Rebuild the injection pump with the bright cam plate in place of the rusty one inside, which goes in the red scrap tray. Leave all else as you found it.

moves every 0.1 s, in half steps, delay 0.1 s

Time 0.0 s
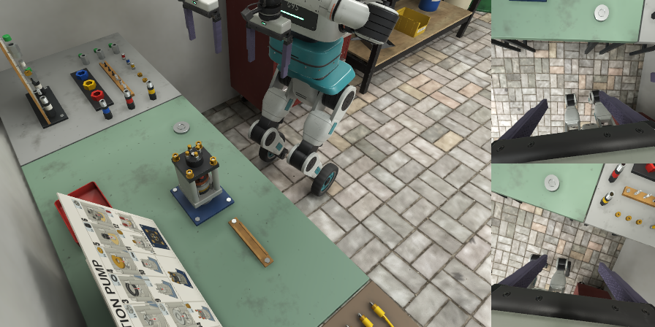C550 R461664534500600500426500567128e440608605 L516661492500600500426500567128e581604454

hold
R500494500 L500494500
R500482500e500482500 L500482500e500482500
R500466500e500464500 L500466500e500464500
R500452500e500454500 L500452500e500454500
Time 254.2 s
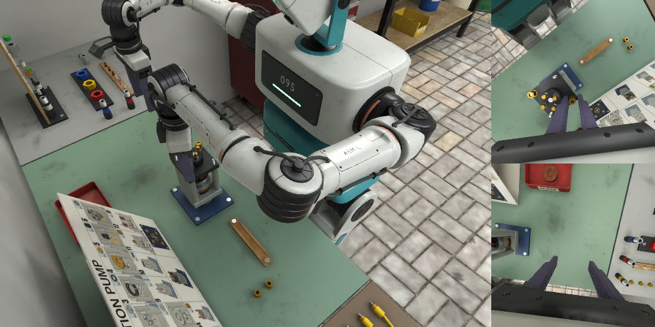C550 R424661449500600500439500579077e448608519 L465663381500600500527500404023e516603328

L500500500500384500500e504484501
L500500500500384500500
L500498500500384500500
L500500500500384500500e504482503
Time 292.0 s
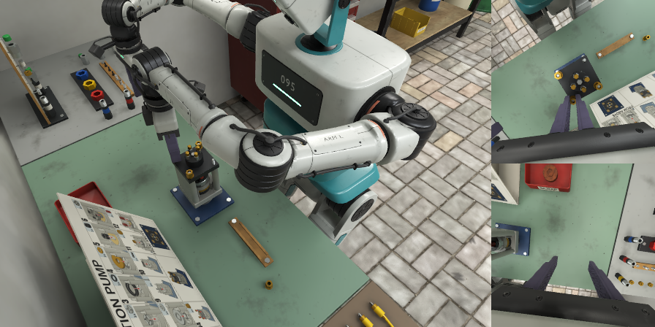C550 R424660449500600500439500579077e448607519 L454662396500600501517501401014e507606343

L499504496498610500500
L499504496500570502500e500498498
hold
hold
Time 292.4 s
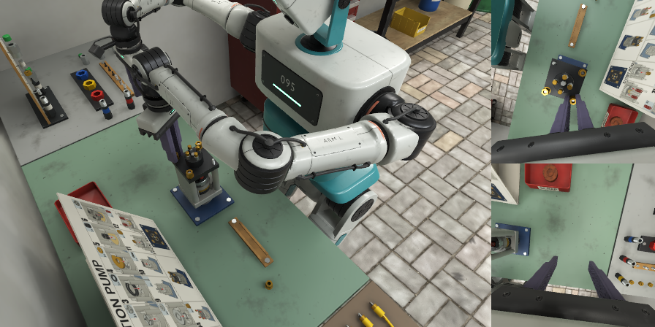C550 R424660449500600500439500579077e448608519 L454662396500600501455500411014e507607343

hold
L500500500500500500500
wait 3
L500500500500500500510
L500500500500500500509
hold
hold
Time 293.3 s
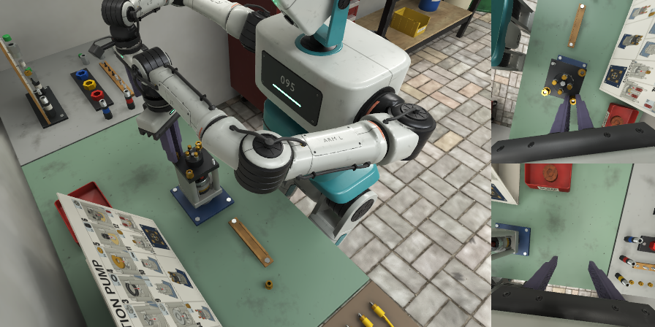C550 R424660449500600500439500579077e448608519 L454662396500600500455500411018e507607343

L498500498500482500500
L498502498500438500500
L498502498500400500500
L500502500500386500500e500490502
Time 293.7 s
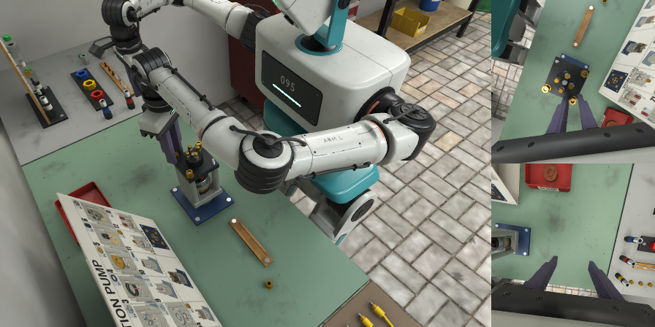C550 R424660449500600500439500579077e448608519 L454662395500600500474500403023e507607343

L500500500500384500500
L500500500500384500500
L500500500500384500500e502490500
L500500500500384500500
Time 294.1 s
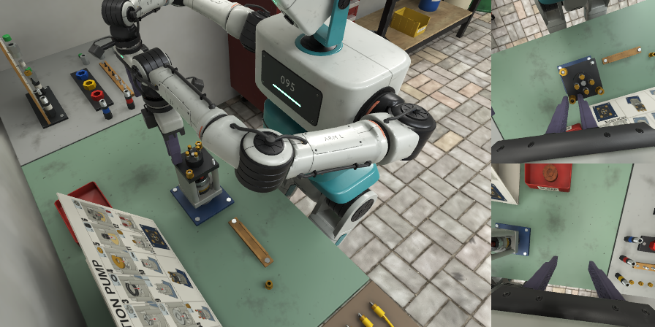C550 R424660449500600500439500579077e448608519 L454662395500600500557500418023e507605343

L500500500500384500500
L500500500500384498500e502490502
L500500500500384498500
L500498500500384500500
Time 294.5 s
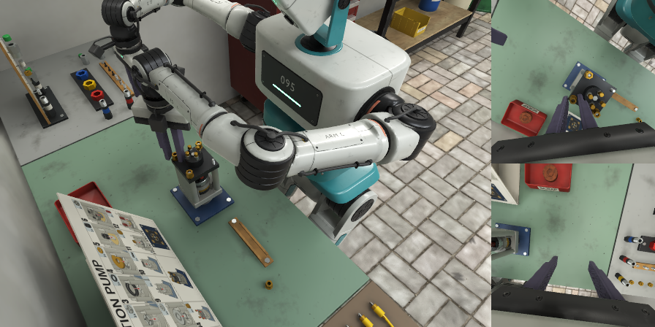C550 R424660449500600500439500579077e448608519 L454663395500600500600500490023e508603343

L500500500500384500500e504488499
L500500500500384500500
L500500500500384500500
L500500500500384500500e504486501
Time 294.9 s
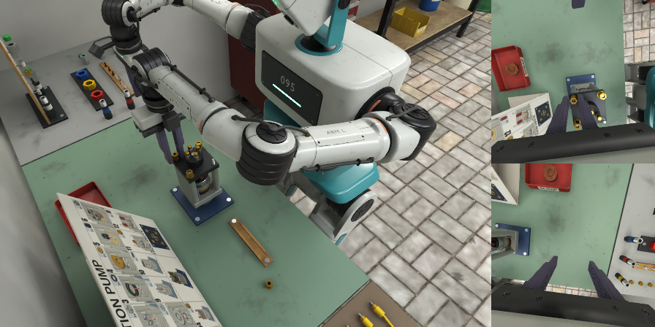C550 R424660449500600500439500579077e448608519 L454662395500600500572500570023e508601343

L500500500500384500500
L500498500500384500500
L502500500500384500500e504484503
L500500500500384500500
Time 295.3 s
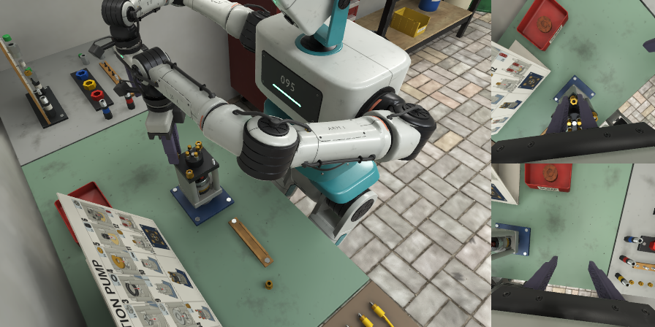C550 R424660449500600500439500579077e448608519 L454662395500600500493500600023e509598344

L500500500502384500500
L500500500502384500500e506482503
L500498500500384500500
L500498500500384500500
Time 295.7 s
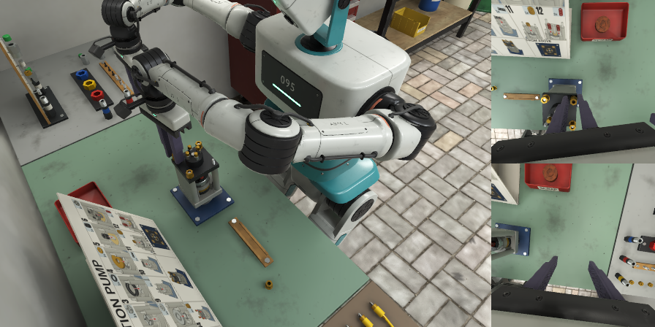C550 R424661449500600500439500579077e448608519 L454662395500600500419500558023e510595345

L500500500500402500500
L500502500500446500500
L500500500
L500500500500498500500e502492500
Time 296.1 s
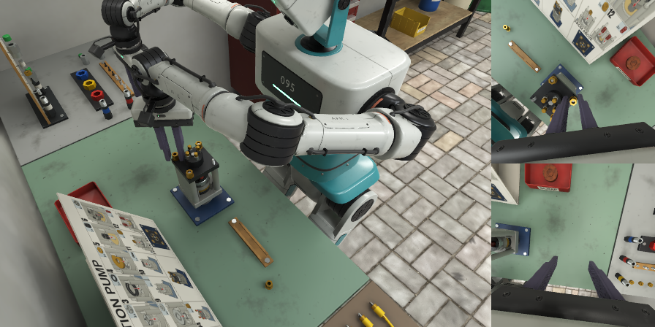C550 R424660449500600500439500579077e448608519 L454662395500600500400500495023e510592346

hold
hold
L500500500500502500477
hold
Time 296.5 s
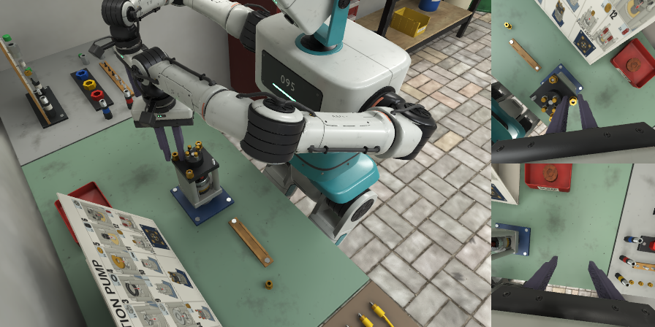C550 R424660449500600500439500579077e448607519 L454662395500600500400500494023e510591346

hold
hold
hold
hold
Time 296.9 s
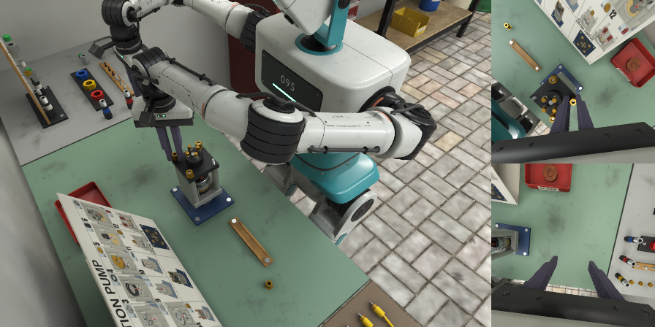C550 R424660449500600500439500579077e448607519 L454662395500600500400500495014e510591346

L500500500500516500500
L500500500500562500500
L500500500500600500500
L500500500500614500500e497516496
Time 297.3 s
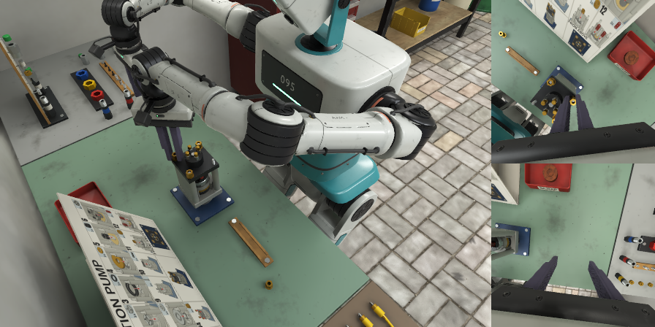C550 R424660449500600500439500579077e448607519 L454662395500600500401500516014e510593345

L500500500500616500500
L502500500500616500500
L502500498500616500500e497514496
L502500498500616500500
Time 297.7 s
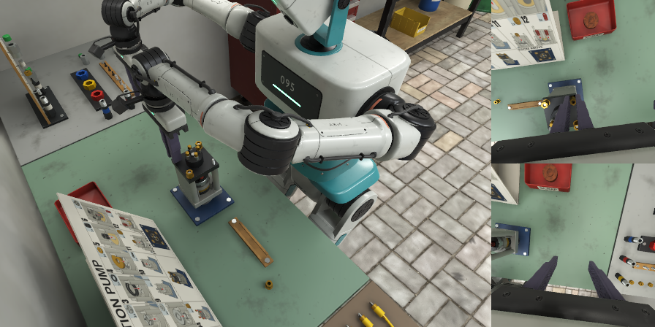C550 R424661449500600500439500579077e448608519 L453662395500600500447500585014e509597344

L502500498500616500500
L503500496498616500500e498510498
L503500496498616500500
L503500496498616500500
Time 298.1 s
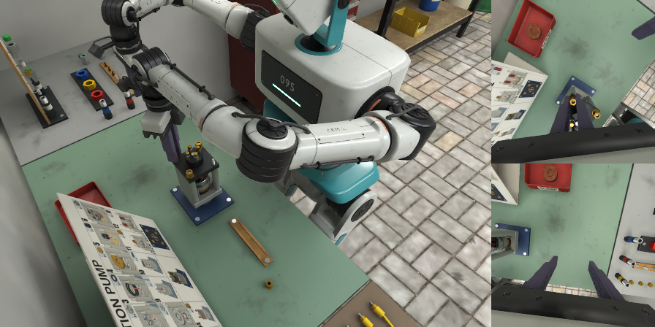C550 R424661449500600500439500579077e448608519 L453662396500600500531500595014e508600344

L503500494498616500500e498508500
L503500494498616500500
L501500494498616500500
L501500492498616500500e500506498
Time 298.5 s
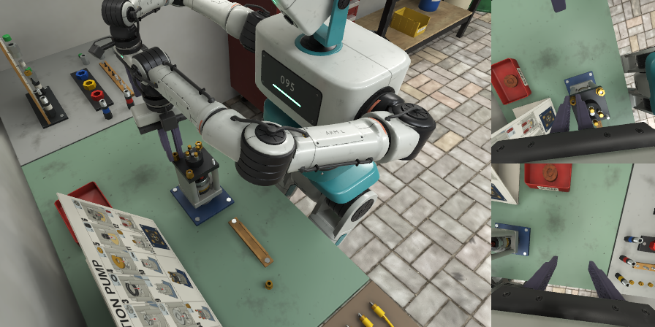C550 R424661449500600500439500579077e448608519 L454662396500600501593500537014e508602344

L501500492500616502500e501504494
L499500492498616502500e501506496
L499500494498616502500e500504498
L497500494500616502500
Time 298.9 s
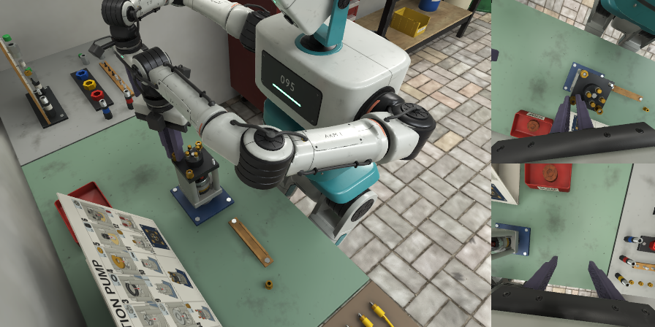C550 R424660449500600500439500579077e448608519 L454662396500600501588500452014e507604343

L497500494500616502500
L497500494500614502500
L497500496500614502500e500502498
L497500496500616502500
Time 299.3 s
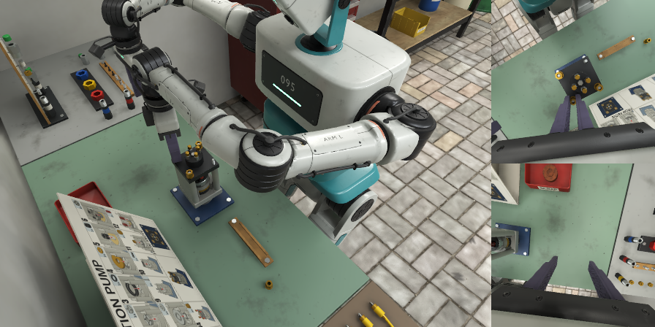C550 R424660449500600500439500579077e448608519 L454662396501600500520500402014e507607343

L497500496500598502500
L496500497500554502500
hold
hold
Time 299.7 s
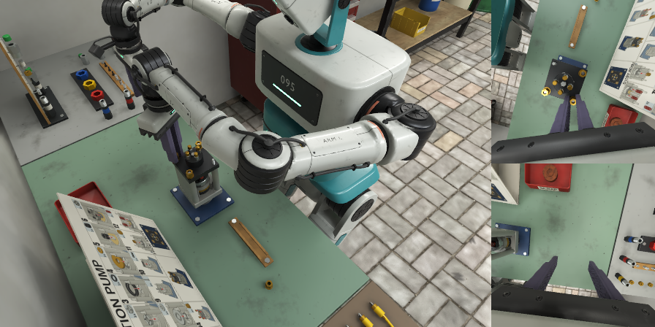C550 R424660449500600500439500579077e448608519 L454663395501600500455500411014e507607343

L496500497500498502510
L496500497500498502509
hold
hold
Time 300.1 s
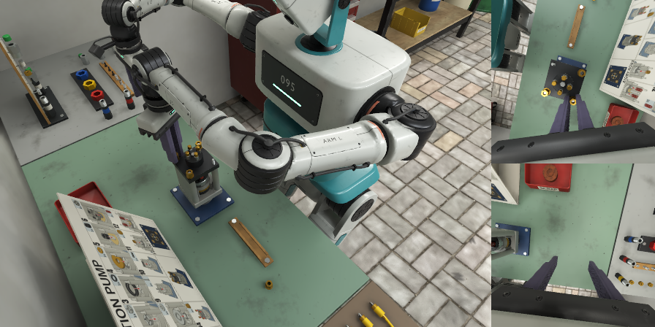C550 R424660449500600500439500579077e448608519 L454662395500600500454500411024e507607343

L500500502500496500500
L500500502500460500500
L500500500500416500500e504492497
L500500500500390500500
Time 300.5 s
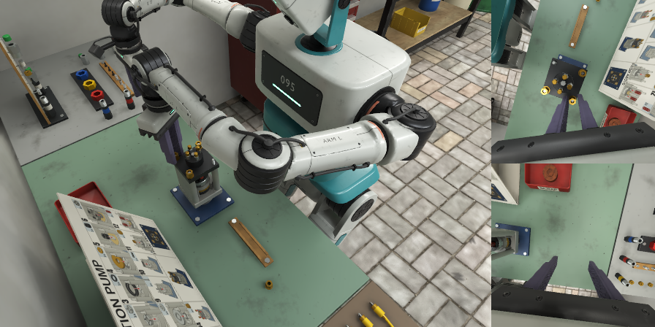C550 R424660449500600500439500579077e448608519 L454662395500600500466500406023e507607344

L500500500500384500500
L500500500500384500500e502492498
L500500500500384500500
L500500500500384500500
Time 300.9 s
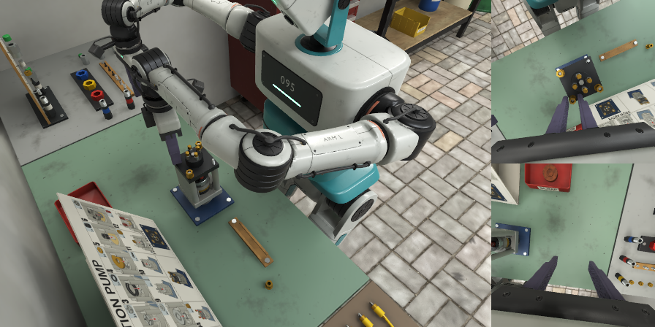C550 R424660449500600500439500579077e448608519 L454663395500600500547500412023e507606343

L500500500500384500500e502490500
L500500500500384500500
L500500500500384500500
L500500500500384500500e504488499
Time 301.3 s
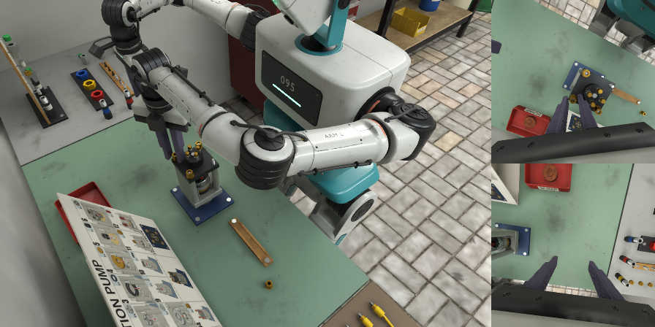C550 R424661449500600500439500579077e448608519 L454663395500600500598500479023e507604343

L500500500500384500500
L500500500500384500500
L500500500500384500500e502488502
L500498500500384500500
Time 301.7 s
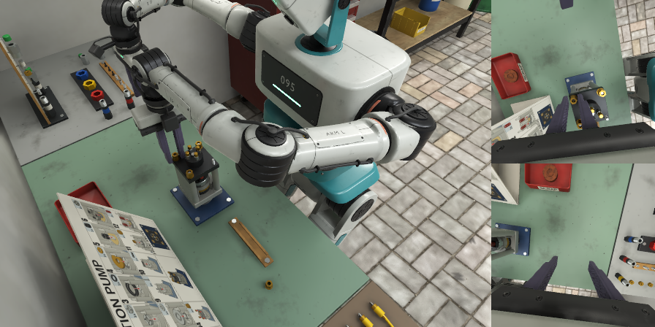C550 R424660449500600500439500579077e448608519 L454663395500600500579500562023e508602343

L500498500500384500500e504484503
L500500500500384500500
L500500500500384500500
L500502500502384500500e504484501
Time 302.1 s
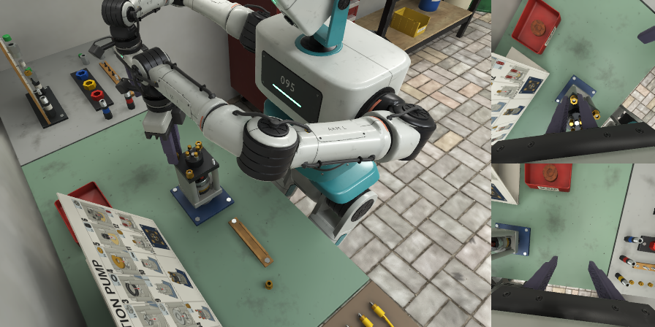C550 R424661449500600500439500579077e448608519 L454662395500600500503500600023e509599344

L500500500502384500500
L500498500500384500500
L500500500500384500500e503484504
L500500500500384500500
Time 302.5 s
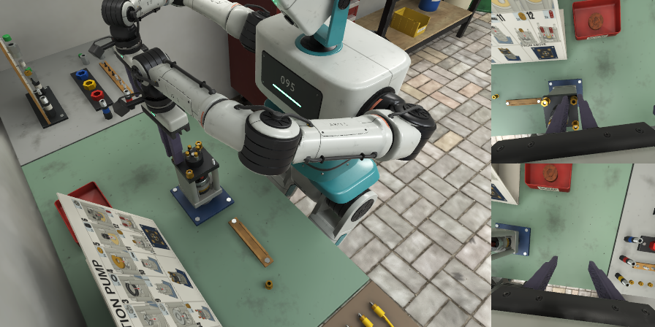C550 R424660449500600500439500579077e448608519 L454662395500600500426500567023e509596344

L500500500500386500500
L500500500500422500500
L500500500500468500500e504490501
hold
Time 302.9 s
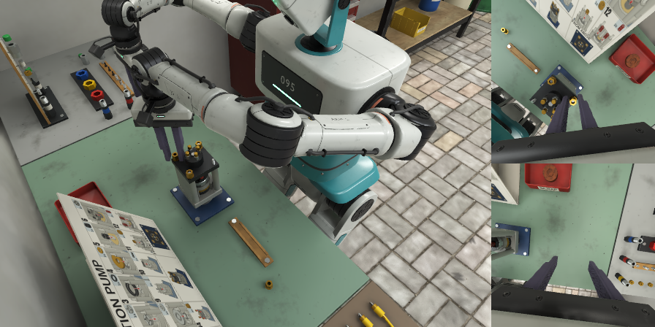C550 R424660449500600500439500579077e448608519 L454663395500600499400500497023e510593345

hold
L500500500500502500477
hold
hold
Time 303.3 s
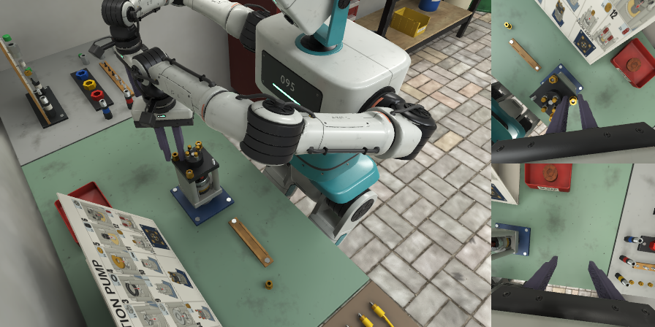C550 R424660449500600500439500579077e448608519 L454662395500600500400500495023e510592346

hold
hold
hold
L500500500500502500500
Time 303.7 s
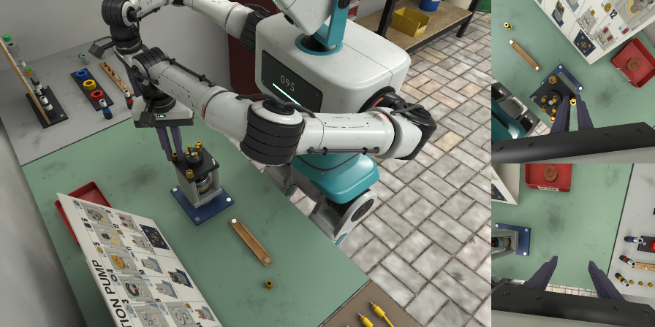C550 R424660449500600500439500579077e448608519 L454662395500600500400500495014e510592346

L500500500500538500500
L500500500500586500500
L500502500500610500500e497518494
L500502500500616500500
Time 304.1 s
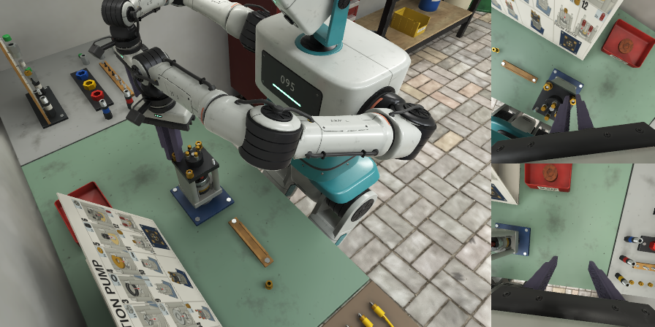C550 R424661449500600500439500579077e448608519 L454662395500600500407500536014e510594345

L500502500500616500500e496514497
L502502498500616500500
L502500498500616500500
L502500498500616498500e496516497
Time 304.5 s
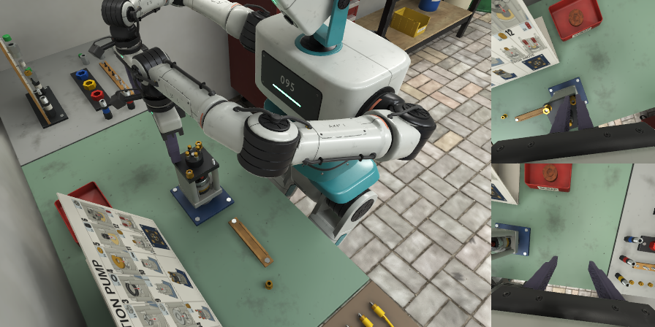C550 R424661449500600500439500579077e448608519 L453662396499600500467500594014e509597344

L502500498500616500500
L503500496500616500500e499512496
L503500496498616500500
L503500494498616500500e498508500
